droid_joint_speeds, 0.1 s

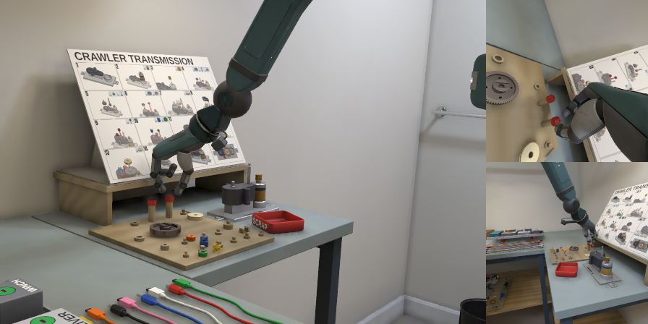R joints -1 68 84 -15 -22, 722 18 74, 15 -22 -96, 95 32 7, 8, tips 15 29 123, 16 61 125, 6 43 73. Torso joints 852. Base. Camera 125 1036 336, 39 -91 -17, -92 -40 5

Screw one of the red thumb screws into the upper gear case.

[0.00, 0.06, -0.04, -0.02, 0.00, 0.87, 0.000, 0.000, 0.000, 0.000, 0.000, 0.000, 0.000, 0.000, 0.000, 0.000, 0.000, 0.000, 0.00]
